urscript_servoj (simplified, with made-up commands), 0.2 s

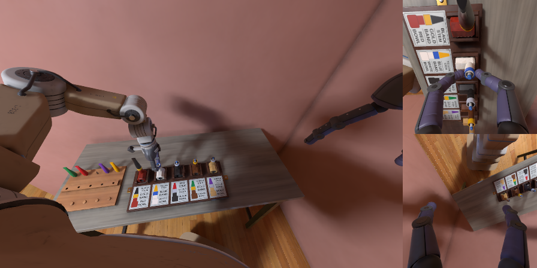R joints 151 17 -121 100 -72 55 75, 345 -193 448, 0 0 -100, 0 100 0, 126, tips 0 -74 146, 0 74 147. L joints 95 49 -119 108 -64 -5 -4, 344 340 101, 0 0 -100, 88 47 0, 19, tips 0 18 146, 0 -18 147. Torso joints 638. Base. Head 20 45. Camera 92 29 650, 66 24 -71, 34 -94 0
right: servoj([2.6438, 0.3038, -2.1182, 1.7428, -1.2636, 0.9592, 1.3020])
right: rq_move(0)
right: set_thumb([0.000, -0.074, 0.146])
right: set_index([0.000, 0.074, 0.147])
left: servoj([1.6557, 0.8529, -2.0806, 1.8910, -1.1229, -0.0877, -0.0766])
left: rq_move(216)
left: set_thumb([0.000, 0.018, 0.146])
left: set_index([0.000, -0.018, 0.147])
set_torso([0.638])
set_base([0.000, 0.000, 0.0000])
set_head([0.3498, 0.7863])

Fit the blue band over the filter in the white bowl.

left: servoj([1.6560, 0.8548, -2.0792, 1.8887, -1.1241, -0.0847, -0.0717])
left: rq_move(203)
left: set_thumb([0.000, 0.022, 0.146])
left: set_index([0.000, -0.022, 0.147])
set_base([0.000, 0.000, -0.0002])
